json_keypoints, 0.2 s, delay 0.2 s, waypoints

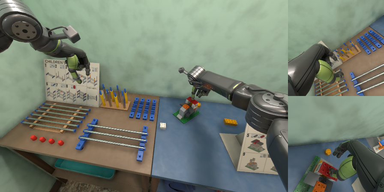R 697 -208 129, 0 0 -100, 69 -72 0, 40, tips 14 20 123, 23 74 125, 6 75 125, -10 40 66, -21 40 59. L 452 312 364, 1 0 -100, -100 1 -1, 25, tips 15 -19 125, 15 -75 125, 6 -44 74, -10 -40 67, -21 -39 59. Base. Camera 103 17 598, 75 13 -65, 17 -99 0
{"right": {"points": [697.0, -209.0, 248.7, 676.2, -186.9, 128.8, 717.5, -230.0, 128.5], "thumb": [14.2, 19.8, 123.4], "index": [23.4, 74.4, 125.2], "middle": [6.5, 74.7, 124.9], "ring": [-9.5, 40.4, 66.1], "little": [-21.5, 39.6, 59.2]}, "left": {"points": [451.5, 311.4, 484.2, 429.5, 311.8, 364.1, 474.7, 311.6, 364.4], "thumb": [15.4, -19.1, 124.5], "index": [15.0, -74.9, 125.2], "middle": [6.2, -43.6, 73.9], "ring": [-9.7, -39.7, 66.6], "little": [-21.0, -39.4, 59.1]}, "base": [0.0, 0.0, 0.000]}

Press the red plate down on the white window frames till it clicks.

{"right": {"points": [694.6, -209.6, 233.2, 674.6, -187.3, 113.2, 715.9, -230.4, 113.2], "thumb": [14.7, 18.4, 123.9], "index": [23.4, 74.5, 125.2], "middle": [6.4, 75.5, 125.0], "ring": [-9.5, 40.4, 66.2], "little": [-21.1, 39.9, 58.4]}, "left": {"points": [453.3, 310.6, 483.6, 431.0, 311.2, 363.6, 476.4, 311.0, 363.7], "thumb": [15.1, -18.5, 123.6], "index": [15.7, -74.7, 125.2], "middle": [6.2, -43.9, 74.1], "ring": [-9.6, -39.9, 67.1], "little": [-20.8, -39.4, 59.2]}, "base": [-0.4, 0.3, 0.000]}
